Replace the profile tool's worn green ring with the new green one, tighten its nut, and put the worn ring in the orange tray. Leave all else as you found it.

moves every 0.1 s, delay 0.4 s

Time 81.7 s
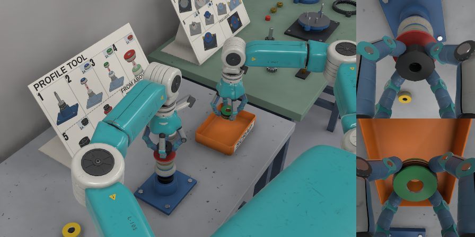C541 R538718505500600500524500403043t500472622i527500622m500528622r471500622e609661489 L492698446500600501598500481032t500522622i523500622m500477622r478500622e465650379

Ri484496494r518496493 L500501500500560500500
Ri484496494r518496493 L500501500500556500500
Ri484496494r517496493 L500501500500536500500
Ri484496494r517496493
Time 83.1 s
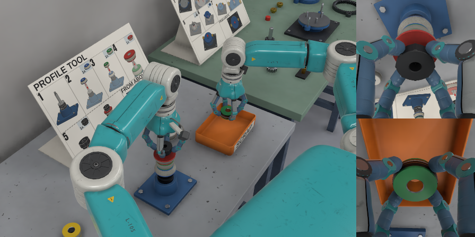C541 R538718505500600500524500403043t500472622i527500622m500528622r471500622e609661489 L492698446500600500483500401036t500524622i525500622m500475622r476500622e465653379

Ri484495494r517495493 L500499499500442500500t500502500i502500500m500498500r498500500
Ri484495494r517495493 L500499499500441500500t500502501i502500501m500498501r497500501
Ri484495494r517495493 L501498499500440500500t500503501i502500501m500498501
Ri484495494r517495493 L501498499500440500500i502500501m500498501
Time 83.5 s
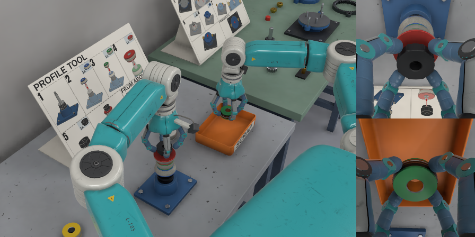C541 R538718505500600500524500403043t500472622i527500622m500528622r471500622e609661489 L492697446500600500531500405042t500527622i528500622m500472622r473500622e465652379

Ri484495494r517495493 L500499499500441500500r499500500
Ri484495494r517495493 L500499499499441500500i501500500r499500500
Ri484495494r517495493 L501498499499441500500
Ri484495494r517495493 L502498499500441501500
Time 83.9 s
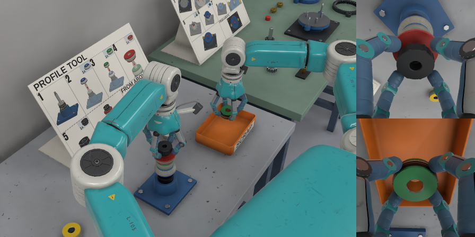C541 R538718505500600500524500403043t500472622i527500622m500528622r471500622e609661489 L492697446500600500593500464047t500530623i530500623m500470623r470500623e465651379

Ri484495494r517495493 L501498499500441501500
Ri484495494r517495493 L500499499500441500500
Ri484495494r517495494 L500499499500440500500
Ri484495494r517495494 L501498499500441500500
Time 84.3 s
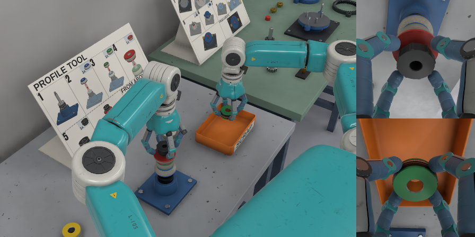C541 R538718505500600500524500403043t500472622i527500622m500528622r471500622e609661489 L492697446500600500591500541048t500531623i531500623m500469623r469500623e466649379

Ri484495494r517495493 L501498499500441500500
Ri484495494r518495493 L501499499500441501500
Ri484495494r518495493 L501499499500441501500
Ri484495494r518495493 L501498499500441500500
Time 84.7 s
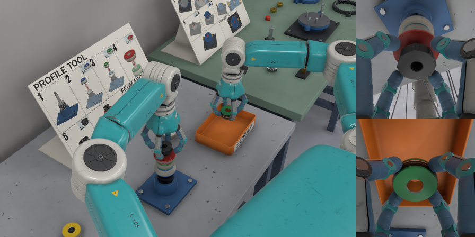C541 R538718505500600500524500403043t500472622i527500622m500528622r471500622e609661489 L492697446500600500514500599048t500531623i531500623m500469623r469500623e466647379

Ri484495494r517495493 L500498499500440500500
Ri484495494r517495493 L500499499500440500500
Ri484495494r517495493 L501498500500441500500
Ri484495494r517495494 L501498499500441500500
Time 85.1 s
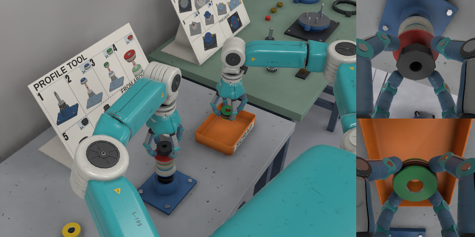C541 R538718505500600500524500403043t500472622i527500622m500528622r471500622e609661489 L492697446500600500432500573048t500531623i531500623m500469623r469500623e466645378

Ri484495494r517495494 L501499499500441500500
Ri484495494r517495494 L500498499500441500500
Ri484495494r518495493 L500498499499445500500
Ri484495494r518495493 L501499499500465500500
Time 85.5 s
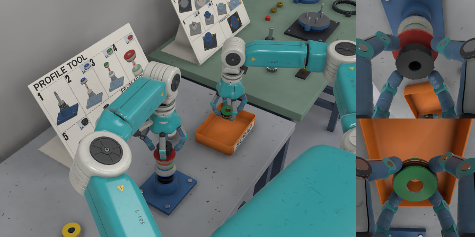C541 R538718505500600500524500403043t500472622i527500622m500528622r471500622e609661489 L492697446500600500400500503048t500531623i531500623m500469623r469500623e467642378

Ri484495494r518495493
Ri484495494r517495493 L500498499500498500500
Ri484495494r517495493
Ri484495494r518495493
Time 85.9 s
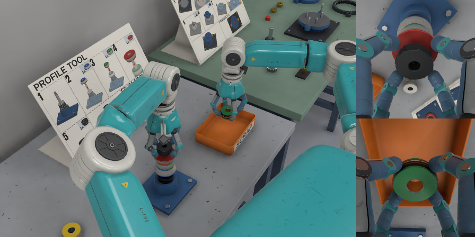C541 R538718505500600500524500403043t500472622i527500622m500528622r471500622e609661489 L492697446500600500438500421048t500531623i531500623m500469623r469500623e469639378

Ri484495494r517495494 Lt500496500i495500500m500504500r504500500
Ri484495494r517495494 L501499499500501500500t500491500i491500500m500509500r509500500
Ri484495494r517495494 Lt500492498i489500497m500511497r511500497
Ri484495494r518495493 Lt500498500i497500500m500503500r502500500
Ri484495494r518495493 L500498499500505500500t500495498i493500498m500506498r506500498
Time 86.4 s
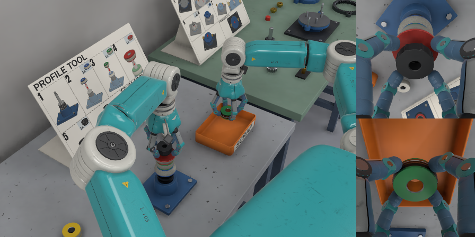C541 R538718505500600500524500403043t500472622i527500622m500528622r471500622e609661489 L492697446500600500442500418048t500531623i531500623m500469623r469500623e469638377

Ri484495494r518495493 L500498499500525500500t500485494i479500491m500521491r521500491
Ri484495494r517495493 L501498499500546500500t500475487i466500479m500534479r533500480
Ri484495494r517495493 L501498499500557500500t500474485i463500475m500537475r536500476
Ri484495494r518495493 L501498499501559500500
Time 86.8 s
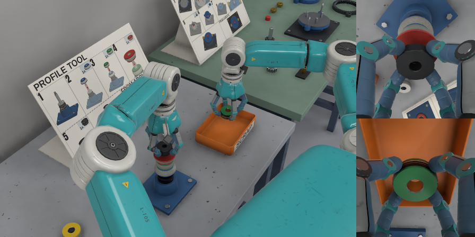C541 R538718505500600500524500403043t500472622i527500622m500528622r471500622e609661489 L492697446500600500442500419036t500525623i525500623m500475623r475500623e469639378

Ri484495494r517495494 L501498499501559500500
Ri484495494r517495494 L501498499500559500500
Ri484495494r517495494 L501498499500559500500
Ri484495494r518495493 L501498499501560500500
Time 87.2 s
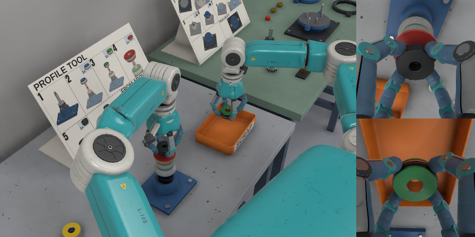C541 R538718506500600500524500403043t500472622i527500622m500528622r471500622e609661489 L492697446500600499406500465032t500522622i523500623m500477623r477500622e468641378

Ri484495494r518495493 L501498498501560499500
Ri484495494r518495493 L501498499500559500500
Ri484495494r517495494 L501498499500559500500
Ri484495494r517495494 L501498498500559500500
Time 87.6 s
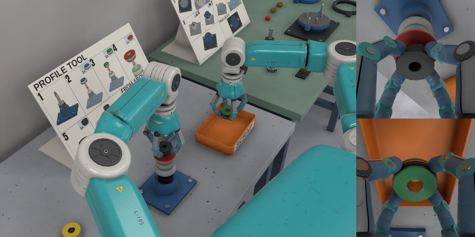C541 R538718506500600500524500403043t500472622i527500622m500528622r471500622e609661489 L492698446500600500414500551032t500522622i523500623m500477622r477500622e467644378

Ri484495494r518495493 L501498499500560500500
Rt500513495i484495494r518495493 L501498499500560500500
Ri484495494r518495493 L500497498500559499500
Ri484495494r518495494 L500498499500559499500
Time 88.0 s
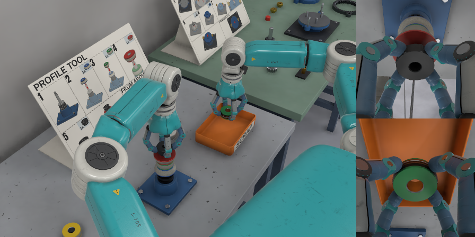C541 R538718505500600500524500403043t500472622i527500622m500528622r471500622e609661489 L492698446500600500486500599032t500522622i523500622m500477622r477500622e466647379

Ri484495494r518495494 L500498499501559500500
Ri484495494r518495493 L500497499501559500500
Ri484495494r518495493 L500497499500560500500
Ri484495494r518495493 L500498499500560500500
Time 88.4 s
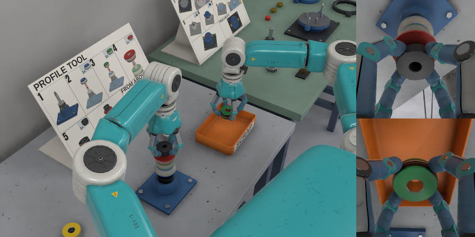C541 R538718506500600500524500403043t500472622i527500622m500528622r471500622e609661489 L492698446500600500569500572032t500522622i523500622m500477622r477500622e466649379

Ri484495494r518495493 L500497499500559500500
Ri484495494r518495493 L500497499500559500500
Ri485495494r518495493 L501497499500559500500
Ri485495494r518495493 L501497499500559500500
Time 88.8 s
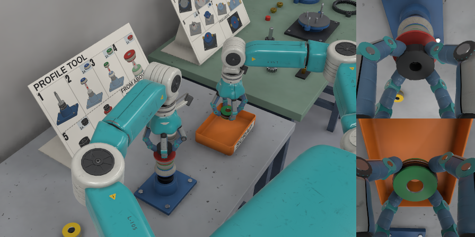C541 R538718506500600500524500403043t500472622i527500622m500528622r471500623e609661489 L492698446500600500600500491032t500522622i523500622m500477622r477500622e465651379

Ri484495494r518495493 L501497499500559500500
Ri484495494r518495493 L501497499500556500500
Ri485495494r518495493 L501497499500535500500
Ri485495494r518495493 L501497499500512500500
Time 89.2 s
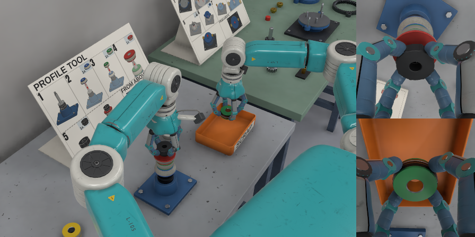C541 R538718505500600500524500403043t500472622i527500622m500528622r471500623e609661489 L492698446500600500555500417032t500522622i523500622m500477622r477500622e465652379

Ri485495494r518495493 L501497499500502500500
Ri485495494r518495493
Ri485495494r518495493 Lt500480490i471500484m500529484r528500485
Ri485495494r518495493 Lt500493497i489500496m500511496r510500496
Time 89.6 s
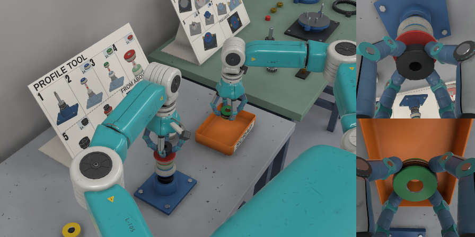C541 R538718506500600500524500403043t500472622i527500622m500528622r471500623e609661489 L492698446500600500484500401032t500522622i523500622m500477622r477500622e465653379

Ri485495494r518495493 Lt500501500i501500500m500499500r499500500
Ri485495494r518495493 L501498499500499500500t500502500i502500500m500498500r498500500
Ri485495494r518495493 L501498499500495500500t500503500i503500500m500497500r498500500
Ri485495494r518495493 L501498499500475500500t500503500i503500500m500497500r497500500
Ri485495494r518495493 L501498499500454500500t500505500i505500500m500495500r495500500
Ri485495494r518495493 L500499499500444500500r495500500
Ri485495494r518495493 L500499499500441500500r497500500
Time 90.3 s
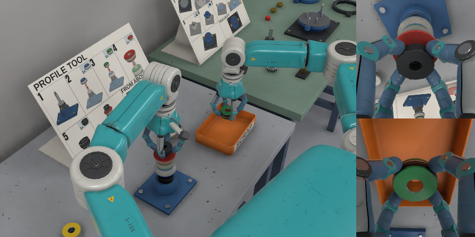C541 R538718505500600500524500403043t500472622i527500622m500528622r471500623e609661489 L492698446500600500483500401036t500524623i525500623m500475623r475500623e465653379

Ri485495494r518495493 L500499499500441501500
Ri485495494r518495493 L501498499500441501500t500501500i501500500
Ri485495494r518495493 L501498499500441500500
Ri485495494r518495493 L501499499500440500500
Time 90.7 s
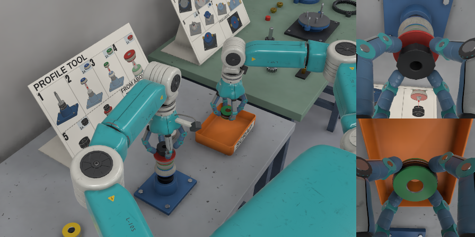C541 R538718505500600500524500403043t500472622i527500622m500528622r471500623e609661489 L492697446500600500540500408046t500530623i529500623m500470623r471500623e465652379

Ri485495494r518495493 L500499499500440500500
Ri485495494r518495493 L501498499500441500500
Ri485495494r518495493 L501498499500441500500
Ri485495494r518495493 L500498499500441500500
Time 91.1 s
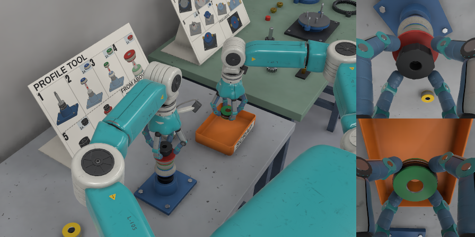C541 R538718505500600500524500403043t500472622i527500622m500528622r471500623e609661489 L492697446500600500597500474048t500531623i531500623m500469623r469500623e465651379

Ri485495494r518495493 L500498499500441500500
Ri485495494r518495493 L501499499500441500500
Ri485495494r518495493 L501499499500441501500
Ri485495494r518495493 L501498499500441501500
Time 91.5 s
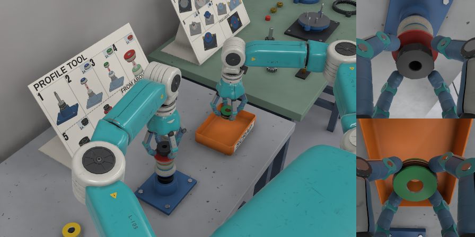C541 R538718505500600500524500403043t500472622i527500622m500528622r471500623e609661489 L492698446500600500580500560049t500531623i531500623m500469623r469500623e466649379

Ri485495494r518495493 L501498499500441500500
Ri485495494r518495493 L501499499500440500500
Ri485495494r518495493 L500499499500440500500
Ri485495494r518495493 L501498499500441500500
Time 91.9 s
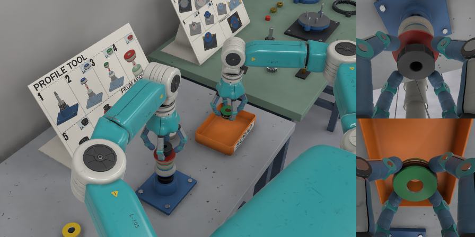C541 R538718505500600500524500403043t500472622i527500622m500528622r471500623e609661489 L492698446500600500503500600049t500531623i531500623m500469623r469500623e466647378

Ri485495494r518495493 L501498499499441500500
Ri485495494r518495493 L500498499500441500500
Ri485495494r518495493 L500498499500441500500
Ri485495494r518495493 L501498499500441500500
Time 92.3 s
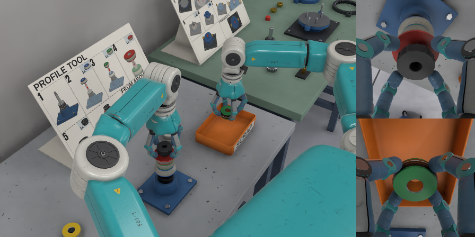C541 R538718505500600500524500403043t500472622i527500622m500528622r471500623e609661489 L492698446500600500424500565049t500531623i531500623m500469623r469500623e466645378

Ri485495494r518495493 L501499499500441501500
Ri485495494r518495493 L501499499499445500500
Ri485495494r518495493 L501498499500465500500
Ri485495494m500484493r518495493
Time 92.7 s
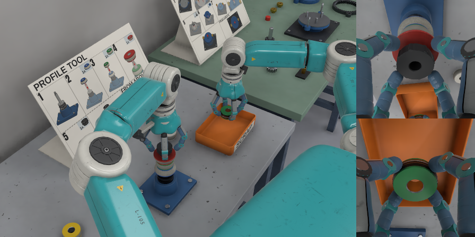C541 R538718505500600500524500403043t500472622i527500622m500528622r471500623e609661489 L492697446500600500402500481049t500531623i531500623m500469623r469500623e467642378

Ri485495495r518495493 L500498499500498500500
Ri485495495r518495493
Ri485495495r518495493 Lt500497500i496500500m500504500r504500500
Ri485495494r518495493 L501499499500501500500t500489500i489500500m500511500r511500500
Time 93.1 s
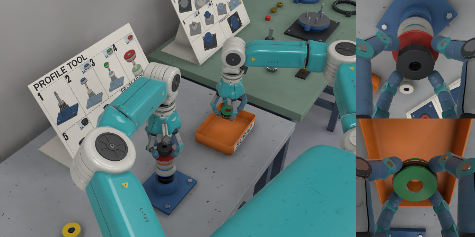C541 R538718505500600500524500403043t500472622i527500622m500528622r471500623e609661489 L492698446500600500438500421049t500531623i531500623m500469623r469500623e469639378

Ri485495494r518495493 Lt500494498i490500497m500510497r510500497
Ri485495494r518495493 Lt500499500i497500500m500502500r502500500
Ri485495495m500484494r518495493 L501499499500505500500t500495498i492500497m500509497r508500497
Ri485495495r518495493 L501498499500525500500t500484494i477500490m500523490r523500490
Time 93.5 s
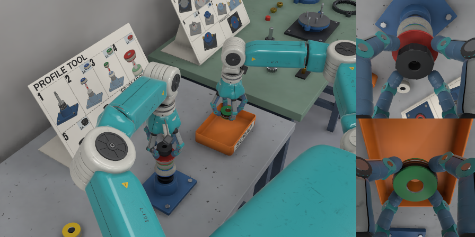C541 R538718505500600500524500403043t500472622i528500622m500528622r471500622e609661489 L492697446500600500442500418047t500531623i530500623m500470623r470500623e469639378

Ri485495495r518495493 L501498499500546500500t500475487i465500478m500535478r535500478
Ri484495494r518495493 L501498499501556499500t500474485i463500475m500537475r537500475
Ri484495494r518495493 L501498499501559499500r536500476
Ri484495494r518495493 L501498499501560500500
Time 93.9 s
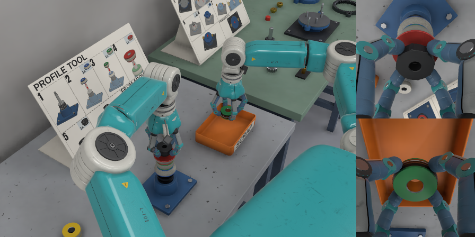C541 R538718505500600500524500403043t500472622i527500622m500528622r471500622e609661489 L492698446500600500439500421036t500525622i525500623m500475623r475500623e469639378

Ri485495494r518495493 L501498499500560500500
Ri484495494r518495493 L501498499500559500500
Ri484495494r518495493 L501498499501559500500
Ri485495494r518495493 L501498498501560500500
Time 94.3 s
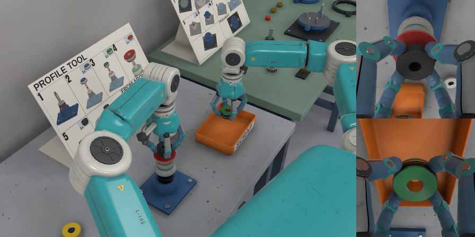C541 R538718506500600500524500403043t500472622i528500622m500528622r471500622e609661489 L492698446500600500403500475032t500522622i523500622m500477622r477500622e467642378

Ri485495494r518495493 L501498498500559500500
Ri485495494r518495493 L501498499500559500500
Ri485495494r518495493 L501498498500559499500
Ri485495494r518495493 L501498498500559499500
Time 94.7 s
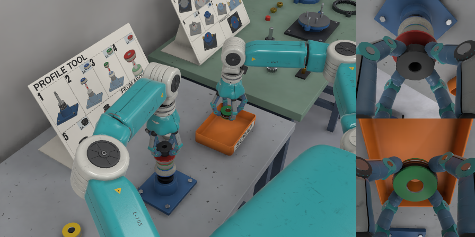C541 R538718505500600500524500403043t500472622i527500622m500528622r471500622e609661489 L492698446500600500428500569032t500522622i523500622m500477622r477500622e466645378

Ri485495494r518495493 L501498499501560500500
Ri485495494r518495493 L500498499501560500500
Ri485495494r518495493 L500497499500559500500
Ri485495494r518495493 L500497499500559500500
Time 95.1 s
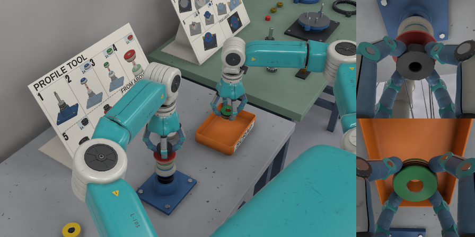C541 R538718506500600500524500403043t500472622i527500622m500528622r471500622e609661489 L492698446500600500509500600032t500522622i523500622m500477622r477500622e466648379

Ri485495494r518495493 L500498499500559499500
Ri485495494r518495493 L500498499500559499500
Ri485495494r518495493 L500497499500559500500
Ri485495494r518495493 L500497499501560500500
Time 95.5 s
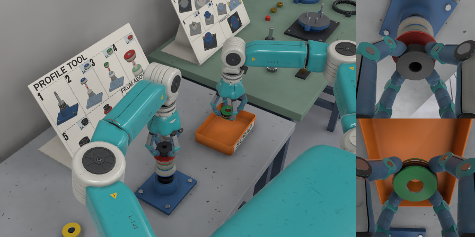C541 R538718505500600500524500403043t500472622i527500622m500528622r471500622e609661489 L492698446500600500583500555032t500522622i523500622m500477622r477500622e466650379

Ri485495494r518495493 L500498499501560500500
Ri485495494r518495493 L501497499500559500500
Ri485495494r518495493 L501497499500559500500
Ri485495494r518495493 L501497499500560500500
